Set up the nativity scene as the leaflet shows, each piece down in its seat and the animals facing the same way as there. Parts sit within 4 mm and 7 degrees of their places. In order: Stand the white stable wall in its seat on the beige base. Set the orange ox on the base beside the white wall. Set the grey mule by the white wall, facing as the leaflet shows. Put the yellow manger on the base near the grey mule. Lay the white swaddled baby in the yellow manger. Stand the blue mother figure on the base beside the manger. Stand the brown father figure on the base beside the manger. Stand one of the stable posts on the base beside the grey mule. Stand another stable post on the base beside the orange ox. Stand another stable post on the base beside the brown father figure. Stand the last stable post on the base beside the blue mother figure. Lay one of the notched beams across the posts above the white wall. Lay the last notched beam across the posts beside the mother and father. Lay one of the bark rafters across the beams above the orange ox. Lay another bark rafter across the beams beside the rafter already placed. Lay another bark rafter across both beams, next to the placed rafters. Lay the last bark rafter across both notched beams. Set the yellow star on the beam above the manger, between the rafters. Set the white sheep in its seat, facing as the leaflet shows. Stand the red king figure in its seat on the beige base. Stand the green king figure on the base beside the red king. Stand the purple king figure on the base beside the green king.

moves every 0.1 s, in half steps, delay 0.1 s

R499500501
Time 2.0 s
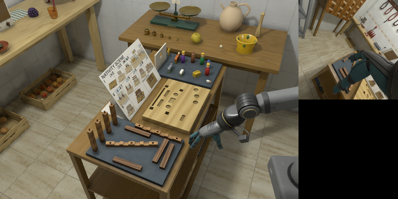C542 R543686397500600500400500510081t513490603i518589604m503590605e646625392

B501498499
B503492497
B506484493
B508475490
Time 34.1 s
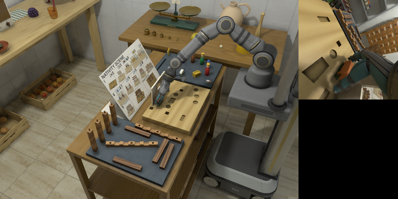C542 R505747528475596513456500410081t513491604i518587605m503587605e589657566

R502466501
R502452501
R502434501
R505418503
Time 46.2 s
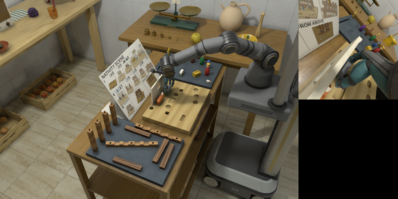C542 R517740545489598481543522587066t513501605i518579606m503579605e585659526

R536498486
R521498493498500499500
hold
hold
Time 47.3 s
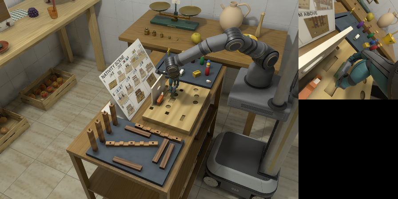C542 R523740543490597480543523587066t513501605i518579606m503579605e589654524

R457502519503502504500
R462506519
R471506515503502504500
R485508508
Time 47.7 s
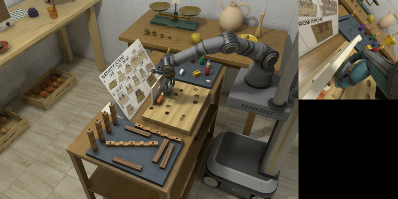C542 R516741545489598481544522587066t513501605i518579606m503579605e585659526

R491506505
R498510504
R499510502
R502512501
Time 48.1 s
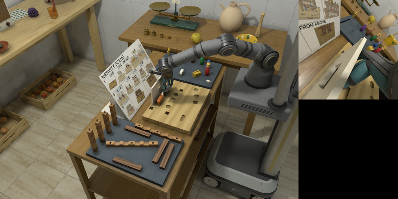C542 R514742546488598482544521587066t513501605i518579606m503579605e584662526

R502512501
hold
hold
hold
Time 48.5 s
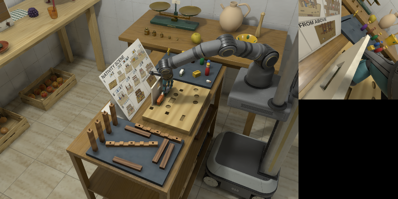C542 R514744546488598482544521587066t513501605i518579606m503579605e583663526

R501494503
R501488503
R502480501
R504476500
R518478495498498499500
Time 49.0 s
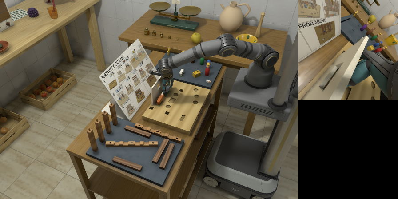C542 R514743546488598482544521587066t513501605i518579606m503579605e584662526

R532486489496498498500
R544492483
R545496482497498496500
R535498488497500496500
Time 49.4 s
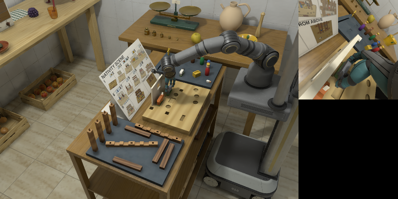C542 R518740544488597481543522587066t513501605i518579606m503579605e587657525

R521498494
hold
hold
R502500501
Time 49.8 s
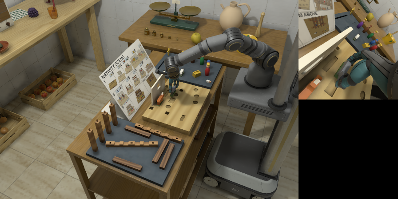C542 R523740543490597480544523587066t513501605i518579606m503579605e589654524

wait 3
R490500506
R480502510502500501500
R465502516503502504500
R458504517505502504500
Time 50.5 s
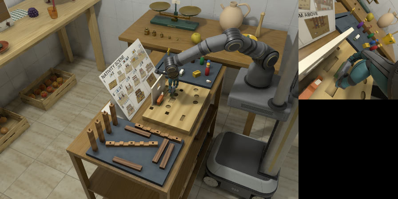C542 R522740543490597480544522587066t513501605i518579606m503579605e588655524

R463506517
R471508515503500504500
R484508510
R493506505
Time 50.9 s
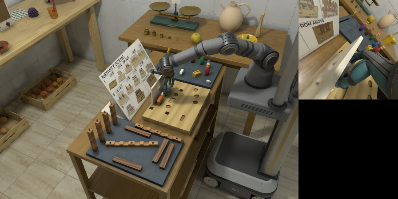C542 R515741546488598482544521587066t513501605i518579606m503579605e584661526

R499510502
R501512503
R502512501
R501510503
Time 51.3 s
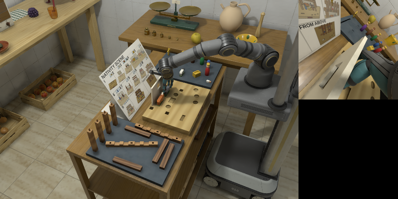C542 R514743546487598482544521587066t513501605i518579606m503579605e584662526

R500508500
hold
hold
R501500503
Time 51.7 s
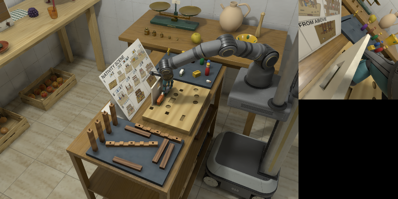C542 R514745546487598482544521587066t513501605i518579606m503579605e583663526

hold
R501498503
R501494503
R501486503
R502478501
R505474498
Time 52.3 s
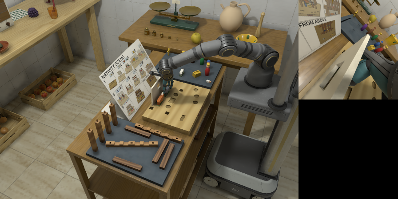C542 R514744546487598482544521587066t513501605i518579606m503579605e583662526

R519478494498500499500
R532486489497500496500
R543492485495498496500
R544496483495498496500
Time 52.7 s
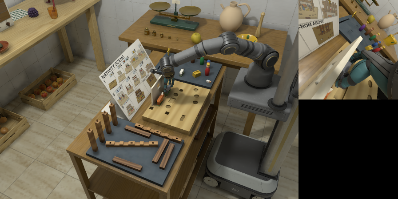C542 R517741545488598482544522587065t513501605i518579606m503579605e586659525

R535496488
hold
R509498500
hold
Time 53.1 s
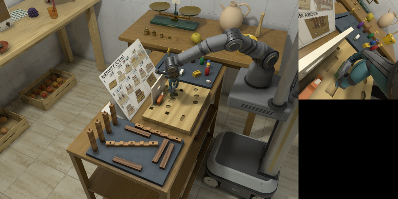C542 R523740543489597480543523587065t513501605i518579606m503579605e589654524

hold
hold
hold
R491500505
R480502510502502501500
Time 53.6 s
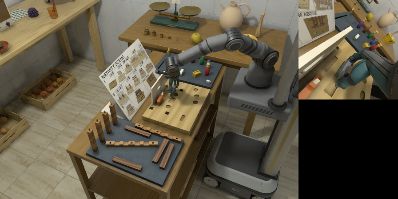C542 R523740543490597480544523587065t513501605i518579606m503579605e589654524

R466504515504502502500
R460506518505504504500
R463508517
R471510515503502504500
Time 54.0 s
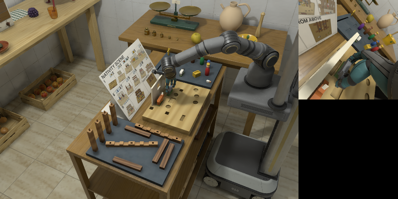C542 R517741545488598482545521587065t513501605i518579606m503579605e586658525

R482510509
R492508503
R499508502
R501510503
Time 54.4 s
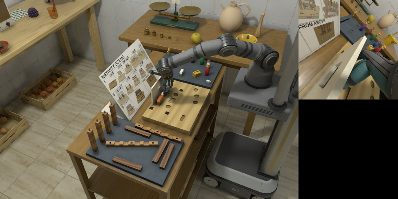C542 R514743546488598483545521587065t513501605i518579606m503579605e584662526

R501512503
R502512501
hold
R502504501
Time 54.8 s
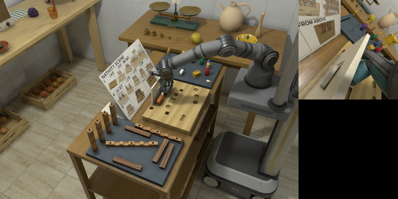C542 R514745546487598483545521587065t513501605i518579606m503579605e583663526

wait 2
R500500504t500502500i500499500
R502500505t501500500i501500500m500501500
Rt500499500i500501500
Rt500498500i500502500m500502500
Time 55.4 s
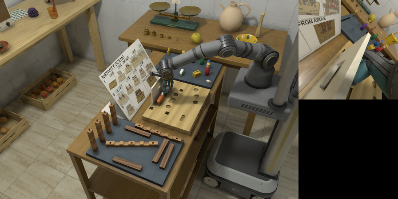C542 R514745546487598483545521587066t513500604i518579606m503578605e583663526

R501492503t500498500i500503500m500503500
R501482503t500498500i500503500m500504500
R501460503t500498500i500501500
R501444503t500498500m500503500
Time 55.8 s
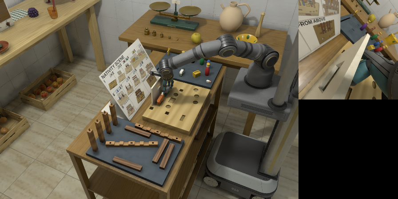C542 R514744546487598483545521587072t513497604i518582606m503581605e583663526

R501438503m500501500
R502448501i500501500
R502466501
hold
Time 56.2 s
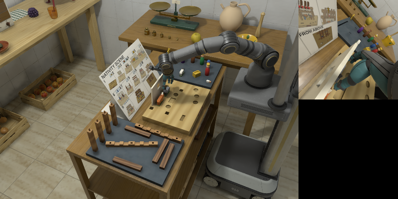C542 R515735547487598483545521587075t513495604i518583606m503584605e585658526

hold
hold
hold
R501496503502504501500t499506500i500495500m500494500
R505490507504508502500i500490500m500489500
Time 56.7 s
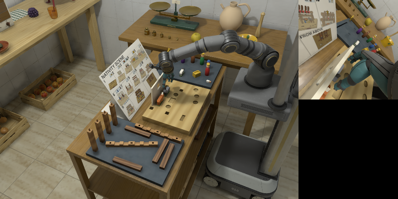C542 R515733546487598483545521587075t513495604i518583606m503583605e586658526

R526486524508518502500i500490499m500495500
R549484546513528504500t500505500i500497499m500495500
R571488568516532503500t500502500i500501500m500499500
R585490581516532503500t500507500i500499500m500496500
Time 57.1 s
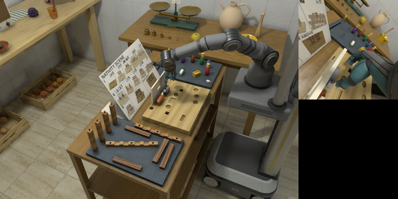C542 R519731551484598490554517582060t512502604i518574605m503575605e588655526

R593496588515528501500t500502500m500498500
R594498590513528500500t500504500i500496500
R594500590513526500500t500501500i500499500
R594502590513526500500
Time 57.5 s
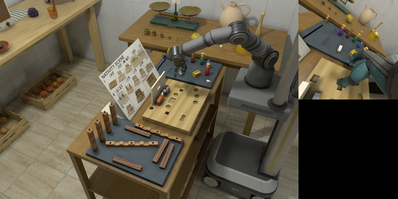C542 R535730566482598501567512573054t513506604i518572605m503573605e594647526

R594506590513524500500e522478504
R592510589514524498500t500499500
R590518589514526498500
R588528585515528496500
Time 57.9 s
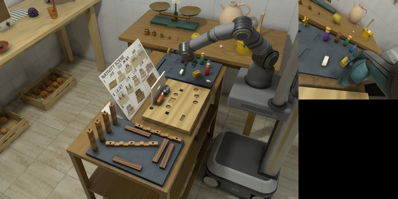C542 R550732582483598512577506563053t513506604i518572605m503573605e598642527

R571548568512526497500
R550564549511522496500
R525560526507514499500
R512546512
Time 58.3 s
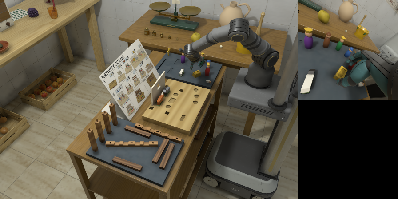C542 R562740593486597521586501552054t513506604i518572605m503573605e595645529

R503524504
hold
hold
hold
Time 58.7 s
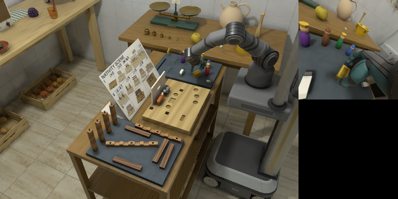C542 R563744594487597522587500550054t513506604i518572605m503573605e592649528

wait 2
R503508499
R504518497498500499500
R504528497
R503530499
R503524499
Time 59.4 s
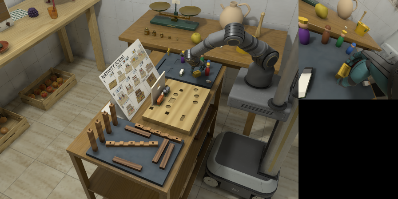C542 R563748593487597522587500550054t513506604i518572605m503573605e591650528

R500514500
R500506500
hold
hold
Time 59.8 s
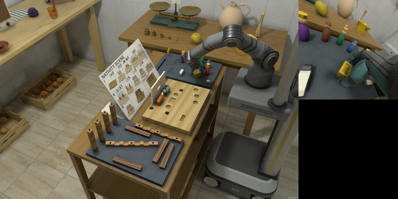C542 R563750593487597521587500550054t513506604i518572605m503573605e589652528

hold
Rt500505500i500494500m500495500
hold
Rt500505500m500495500
Rt500505500i500495500m500495500
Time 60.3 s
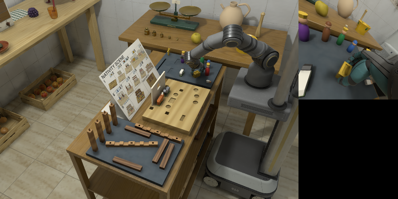C542 R563750593487597521587500550046t513510604i518567605m503569605e589652528

Rt500504500i500495500m500495500
Rt500499500i500495500m500495500
Rt500502500i500499500m501500500
Rm500501500
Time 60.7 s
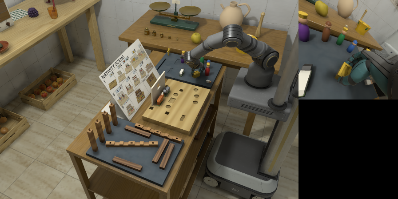C542 R563750593487597521587500550042t513510605i518564605m503565605e589652528

R499496502t500504500
R501488503t500505500i500499500m500499500
R496474494500496500500
R487454480500490500500
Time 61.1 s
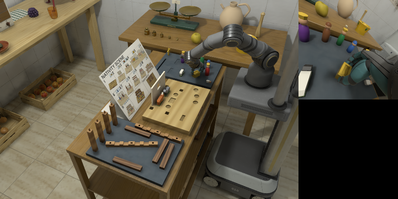C542 R563749593487597521587500550042t513511605i518565605m503566605e590651528

R470448456500482500500
R453456432500476500500
R440472413500474500500
R433484400500474500500
